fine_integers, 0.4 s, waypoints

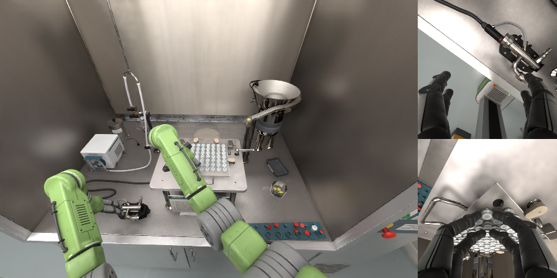R 606 76 250, 30 -30 -91, 70 71 0, 18, tips 18 -17 147, 18 17 147, -18 10 145, -18 -11 145. L 407 434 143, 0 0 -100, 57 -82 0, 126, tips 18 74 147, 18 -74 147, -18 -74 147, -18 74 147. Base. Head 0 41. Camera 118 3 830, 75 0 -66, 0 -100 0
60584,7582,25020,10406,25256,-2316,1808,1844,-1703,14676,1842,1705,14673,-1842,1026,14468,-1842,-1051,14467,40653,43407,14291,29958,9424,14,12610,1842,7399,14658,1842,-7407,14654,-1842,-7407,14654,-1842,7407,14654,0,0,0,-3,7144

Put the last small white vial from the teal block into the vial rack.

59584,4582,28020,10408,25254,-2312,2941,1844,-2270,14670,1842,2286,14671,-1842,2118,14666,-1842,-2141,14665,40655,43404,14295,30017,9335,-25,12610,1842,7401,14657,1842,-7408,14653,-1842,-7408,14653,-1842,7409,14653,-7,-1,1,37,7121
